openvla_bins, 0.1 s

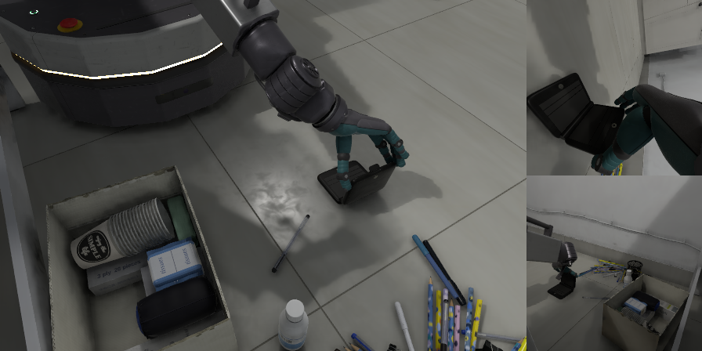R 199 -8 693, 32 90 28, 85 -41 33, 93, tips 15 -10 121, 21 100 120, 4 102 122, -12 97 119, -28 95 102. Camera 622, -2 -64 -77

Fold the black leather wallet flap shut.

126 125 131 116 134 124 255 128 128 128 128 128 128 128 128 128 128 128 128 128 128 128
